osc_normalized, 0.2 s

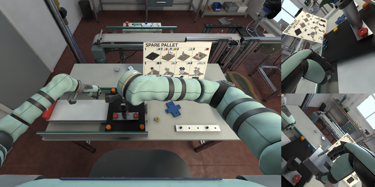R 366 32 287, 0 0 -100, 100 4 0, 38, tips 13 13 105, 17 64 105, 4 64 105. L 460 250 119, 0 0 -100, -50 86 0, 0, tips 12 -37 101, 19 -37 104, 6 -39 104. Base. Head 0 54. Camera 76 2 717, 57 0 -82, 0 -100 0

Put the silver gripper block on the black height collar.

[-0.004, 0.049, -0.040, 0.000, 0.000, 0.000, 0.42, -0.006, -0.001, 0.000, 0.000, 0.000, 0.000, 0.000, 0.000, 0.000, 0.000, 0.000, 0.000, 0.000, 0.000, 0.000, 1.00, -0.017, 0.094, 0.055, 0.019, -0.040, 0.026, 0.007, -0.048, 0.040, 0.000, 0.000, 0.000, 0.000, 0.000]
